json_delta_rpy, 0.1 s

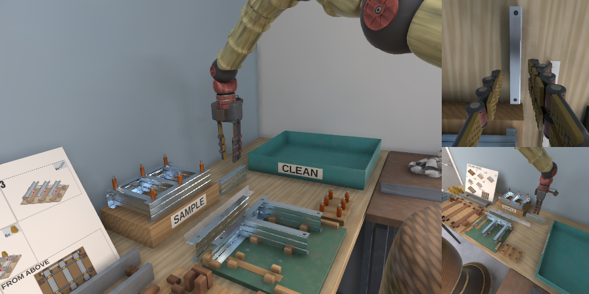R 519 -622 107, -1 -2 -100, -96 29 0, 34. Base. Camera 314 316 431, 23 -93 -30, -97 -22 -7

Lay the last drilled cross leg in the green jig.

{"arm": {"position": {"x": 0.6, "y": -0.1, "z": 0.1}, "rotation": {"roll": 0.1, "pitch": 0.2, "yaw": -0.6}}}
